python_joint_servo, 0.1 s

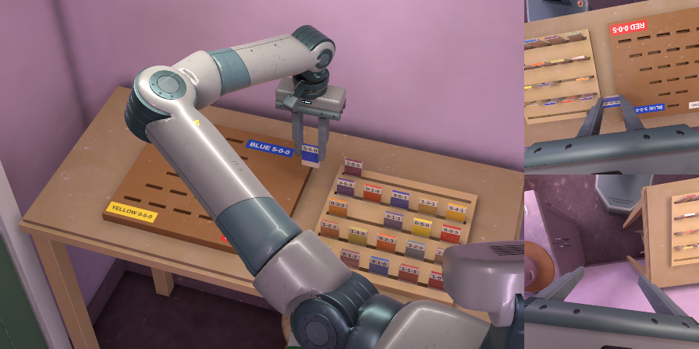R joints 103 11 -85 70 -81 102 -120, 681 -21 241, 0 0 -100, 0 100 0, 128. L joints -22 112 14 103 109 -77 34, 490 564 143, -1 -1 -100, -28 96 -1, 37. Torso joints 635. Base. Camera -500 -86 1316, 54 43 -72, 59 -81 -3
right.servo_j([1.798, 0.198, -1.476, 1.220, -1.408, 1.775, -2.092])
right.gripper.move(0.128)
left.servo_j([-0.392, 1.951, 0.252, 1.791, 1.896, -1.340, 0.592])
left.gripper.move(0.037)
torso.move(0.635)
base.move(0.000, 0.000, 0.000)

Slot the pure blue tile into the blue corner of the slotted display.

left.servo_j([-0.405, 1.923, 0.239, 1.619, 1.889, -1.377, 0.420])
left.gripper.move(0.028)
